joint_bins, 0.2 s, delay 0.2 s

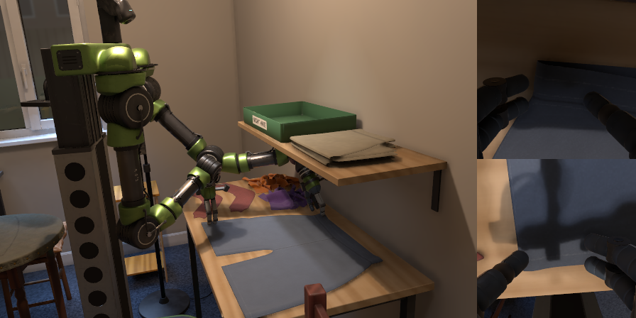R joints -43 -8 124 32 -90 132, 300 58 42, 0 0 -100, 14 -99 0, 50, tips 0 -34 146, 12 33 146, -12 33 146. L joints -13 36 63 34 -72 103, 724 23 41, 24 3 -97, 14 -99 0, 50, tips 0 34 145, 12 -33 147, -12 -33 147. Torso joints 548. Base. Camera 272 -1387 670, 10 96 -27, 99 -12 -6

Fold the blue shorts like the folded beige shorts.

125 129 122 127 133 128 102 128 128 128 128 128 128 128 128 128 129 135 112 131 130 125 101 128 128 128 128 128 128 128 128 128 128 128 128 128
